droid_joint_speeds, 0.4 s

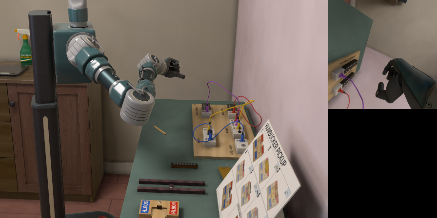R joints 49 59 -60 142 23 -43 -29, 478 -32 203, 94 7 -33, -9 100 -4, 13, tips 17 27 106, 18 67 108, 6 43 74, -10 40 66, -21 39 60. Torso joints 642. Base. Camera 1 -1805 713, 20 92 -34, 98 -21 2

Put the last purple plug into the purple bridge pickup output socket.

done
